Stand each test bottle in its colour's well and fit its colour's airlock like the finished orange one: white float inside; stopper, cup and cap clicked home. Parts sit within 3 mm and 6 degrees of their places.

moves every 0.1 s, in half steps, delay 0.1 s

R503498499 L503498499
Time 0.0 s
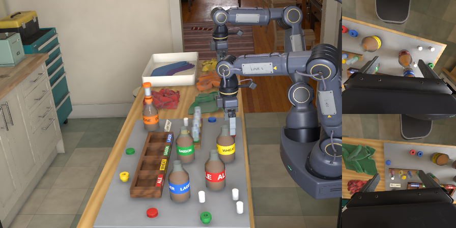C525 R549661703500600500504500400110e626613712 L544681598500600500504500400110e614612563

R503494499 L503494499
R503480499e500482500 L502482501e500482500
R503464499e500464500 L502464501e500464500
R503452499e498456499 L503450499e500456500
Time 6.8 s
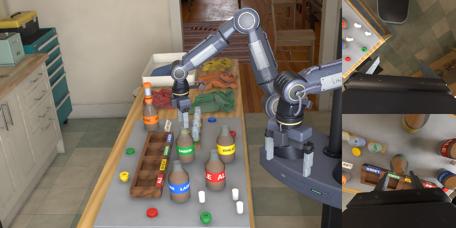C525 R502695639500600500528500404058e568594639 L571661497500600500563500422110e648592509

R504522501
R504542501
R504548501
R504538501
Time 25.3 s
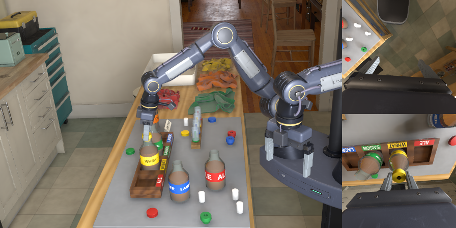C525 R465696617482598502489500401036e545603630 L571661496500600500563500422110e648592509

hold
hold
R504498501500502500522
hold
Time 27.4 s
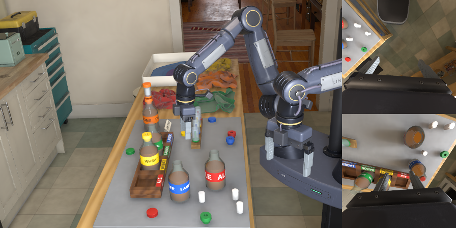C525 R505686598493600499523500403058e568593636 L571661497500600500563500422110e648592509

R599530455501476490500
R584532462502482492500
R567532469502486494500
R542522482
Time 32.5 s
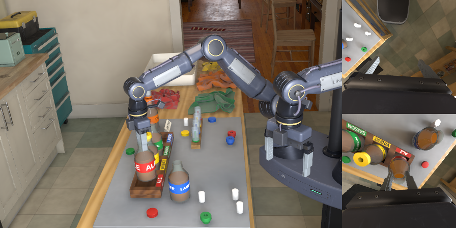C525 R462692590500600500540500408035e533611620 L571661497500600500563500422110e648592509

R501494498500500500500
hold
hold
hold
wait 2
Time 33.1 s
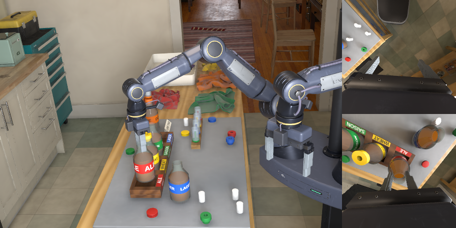C525 R462692590500600500540500408035e532612619 L571661497500600500563500422110e648592509

R504494499
R507492498
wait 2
R502494501
R502498501
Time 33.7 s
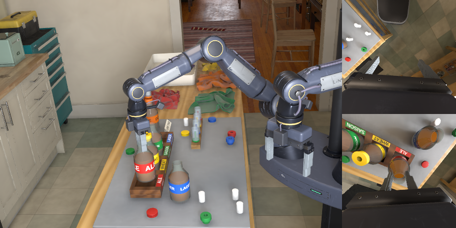C525 R462692590500600500540500408035e532612619 L571661497500600500563500422110e648592509

R503514499
R504532499
R504538501
R504532501
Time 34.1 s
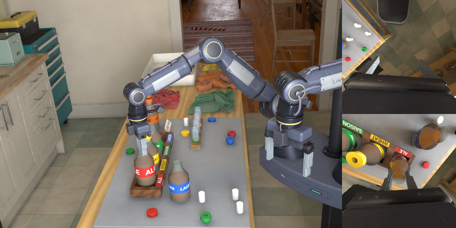C525 R462697590500600500540500408035e531613619 L571661497500600500563500422110e648592509

R502514501
hold
hold
R504500499500500500523
hold
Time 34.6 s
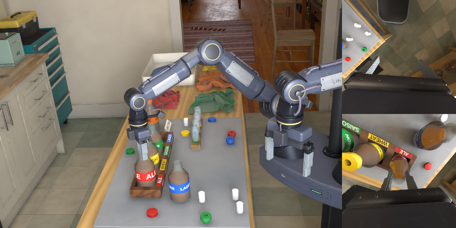C525 R462701590500600500540500408035e530614619 L571661497500600500563500422110e648592509

hold
hold
hold
R502498501500500500500
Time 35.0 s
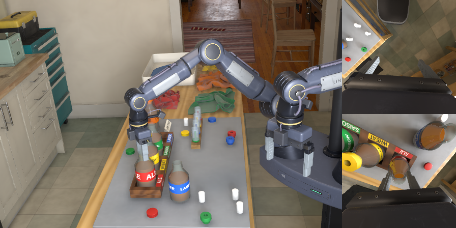C525 R462701590500600500540500408051e530614619 L571661497500600500563500422110e648592509

hold
hold
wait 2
R504470499
R509444497
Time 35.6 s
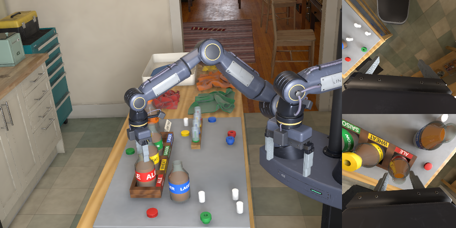C525 R462701590500600500540500408058e530614619 L571661497500600500563500422110e648592509

R532434485
R557444473
R575466464
R586490457
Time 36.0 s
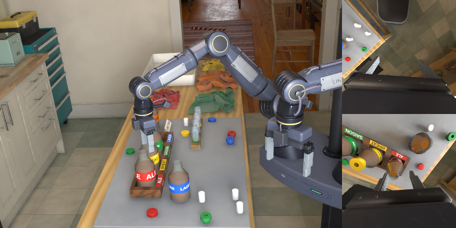C525 R470688586499600500540500408058e536608620 L571661497500600500563500422110e648592509

R588510455
R586522457
R571528464
R555530474
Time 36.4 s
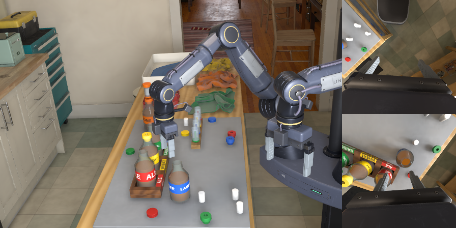C525 R488691576499600500540500408058e545602620 L571661497500600500563500422110e648592509

R533520483
R515508494
hold
hold
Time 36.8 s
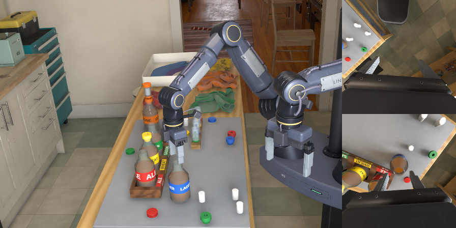C525 R494695573500600500540500408058e547600620 L571661496500600500563500422110e648592509

hold
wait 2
R499498502
hold
hold
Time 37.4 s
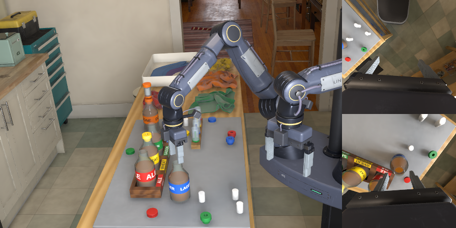C525 R493695574500600500540500408058e546601620 L571661497500600500563500422110e648592509

hold
R504522501
R504544501
R502548501
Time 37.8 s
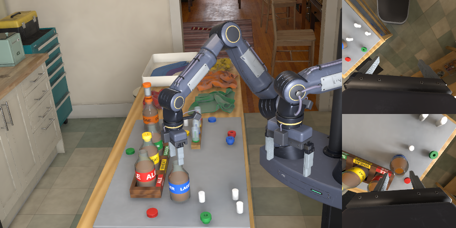C525 R494699574500600500540500408058e546601619 L571661497500600500563500422110e648592509

R500538500
R502522501
hold
hold
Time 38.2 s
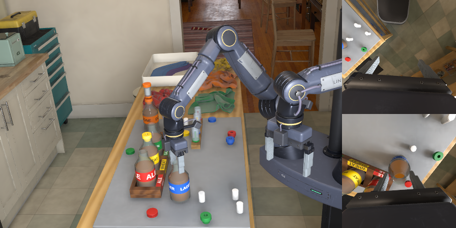C525 R494706574500600500540500408058e543603617 L571661496500600500563500422110e648592509

R503496499500500500464
hold
hold
hold
hold
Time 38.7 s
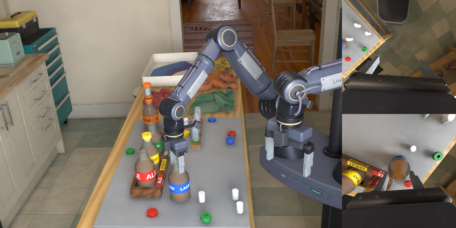C525 R494705573500600500540500408052e543603617 L571661496500600500563500422110e648592509

hold
hold
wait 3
R504472514
R507444530500502500500
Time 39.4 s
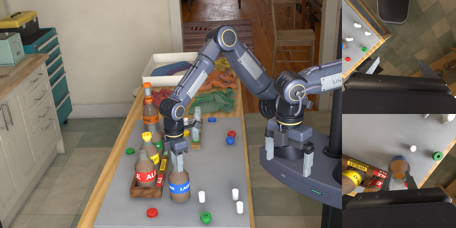C525 R494705573500600500540500408035e543603617 L571661496500600500563500422110e648592509

R508422551499504502500
R511416569499506502500
R511422582500506500500
R510430585500506500500
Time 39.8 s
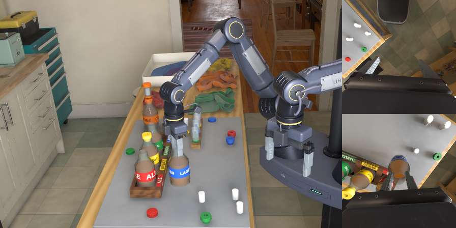C525 R495692584500600500537500407035e552598625 L571661497500600500563500422110e648592509

R506438590500506500500
R506444592502508501500
R504448598502508501500
R502454597500506500500
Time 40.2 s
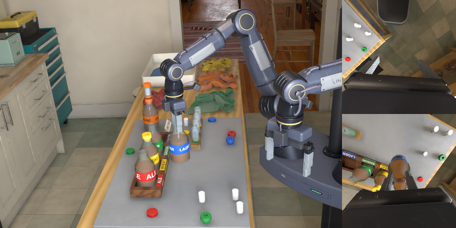C525 R496679603500600500533500405035e563594634 L571661497500600500563500422110e648592509

R496460602500506500500
R494468603499508502500
R490474606501508503500
R489482606502506501500
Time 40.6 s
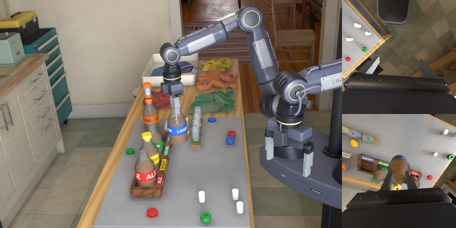C525 R495671624500600499528499404035e570593638 L571661497500600500563500422110e648592509

R485492603500506500500
R479500603500508500500
R475508603502508501500
R469520595502506501500
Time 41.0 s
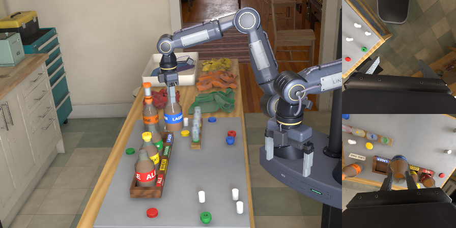C525 R491670647500600499523499403035e567594638 L571661497500600500563500422110e648592509

R463532587502506501500
R456544576502506501500
R449558559502506501500
R446566543500508500500e427554518
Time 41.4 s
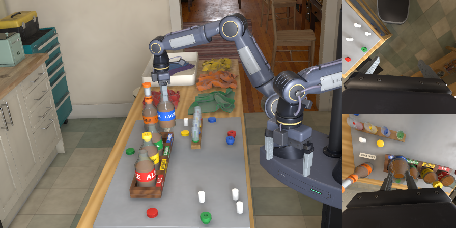C525 R482678666500600500518500402035e554600639 L571661497500600500563500422110e648592509

R455556521
R468538506
R484516497
R497504497
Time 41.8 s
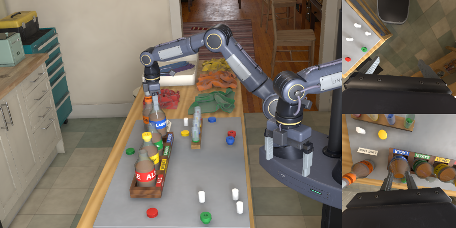C525 R472691672500600500515500401035e541609642 L571661497500600500563500422110e648593509

hold
hold
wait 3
R505492497
hold
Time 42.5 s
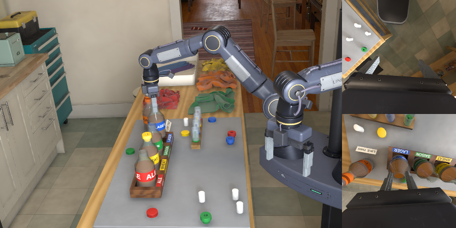C525 R471692672500600500515500401035e540610642 L571661497500600500563500422110e648593509

hold
hold
R503514499
R503532499
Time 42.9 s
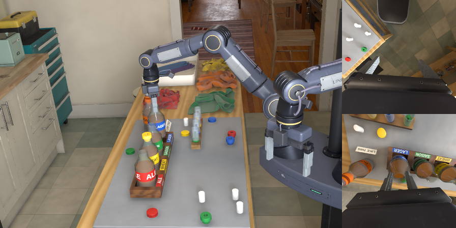C525 R472692672500600500515500401035e540610642 L571661497500600500563500422110e648593509

R504538499
R504532499
R504516499
hold
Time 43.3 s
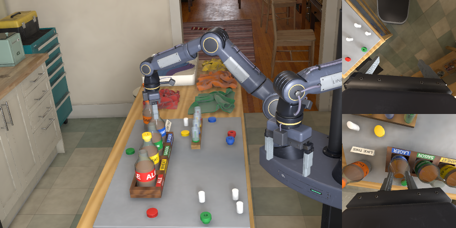C525 R472701672500600500515500401035e538612642 L571661497500600500563500422110e648593509

hold
hold
R503498499500500500523
hold
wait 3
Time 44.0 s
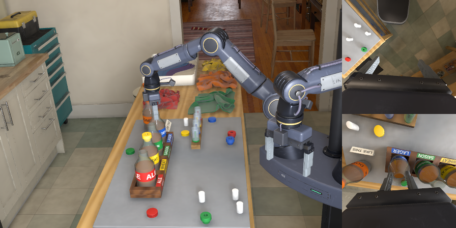C525 R472701672500600500515500401043e538612642 L571661497500600500563500422110e648593509

hold
hold
R504498501
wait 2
R503498499
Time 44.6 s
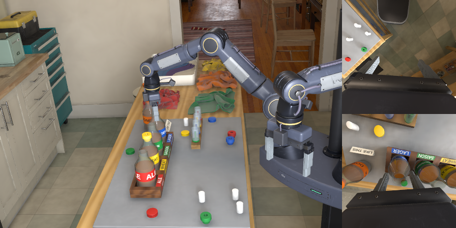C525 R472701672500600500515500401058e538612642 L571661497500600500563500422110e648593509

R506482500
R511452499
R537438502501494498500
R575450503502484492500
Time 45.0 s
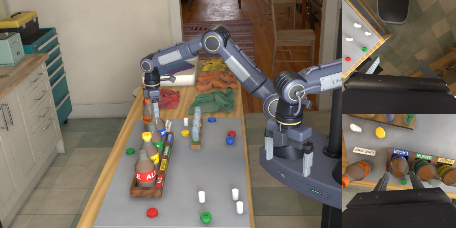C525 R473695672500600500515500401058e540610642 L571661497500600500563500422110e648593509

R603474506504478489500
R614496506502476486500
R614512506502476488500
R613524508504476489500
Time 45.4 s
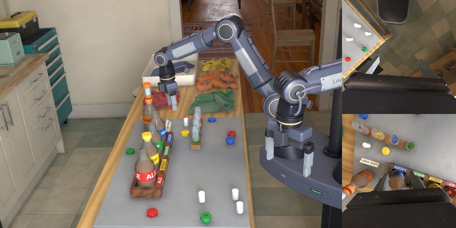C525 R494691673508600503531500405058e553601641 L571661497500600500563500422110e648593509

R609530506506478487500
R607538508506478487500
R605544507506476487500
R601548508506476489500
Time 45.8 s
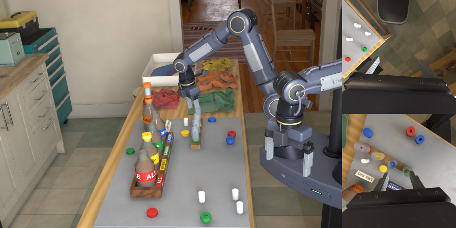C525 R517699675515598509547501412058e564595641 L571661497500600500563500422110e648593509

R601552508506478489500
R599554507506478489500
R594558508508476490500
R592562509509478490500
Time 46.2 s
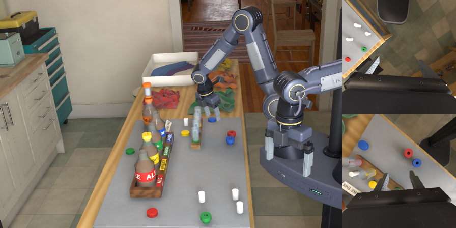C525 R538711676521596516562500421058e569594641 L571661497500600500563500422110e648593509

R582562506507480492500
R570556504504486493500
R549538504503492497500
R528520503503496499500
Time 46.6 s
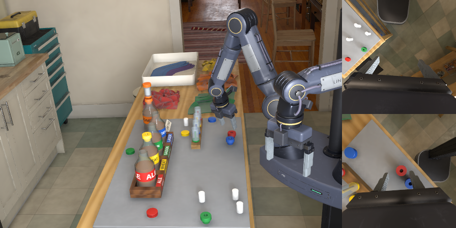C525 R554723678524594524571500430058e564596642 L571661497500600500563500422110e648593509

hold
hold
hold
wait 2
R500500500
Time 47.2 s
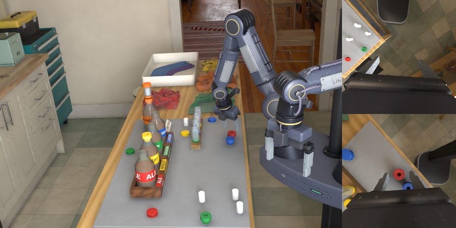C525 R556725678524594525572500431058e562597642 L571661497500600500563500422110e648593509

hold
hold
hold
R504518501
R504538501
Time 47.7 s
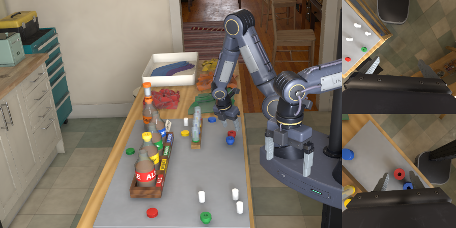C525 R556725678524594525572500431058e562597642 L571661497500600500563500422110e648593509

R502542501
R500534500
R502518501
hold
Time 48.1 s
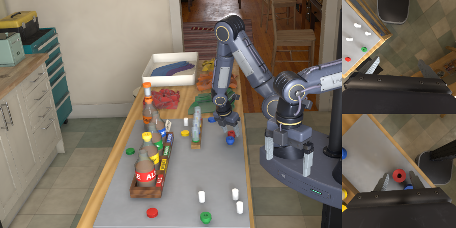C525 R556733678524594525572500431058e552603644 L571661497500600500563500422110e648593509

hold
R503498499500500500463
hold
hold
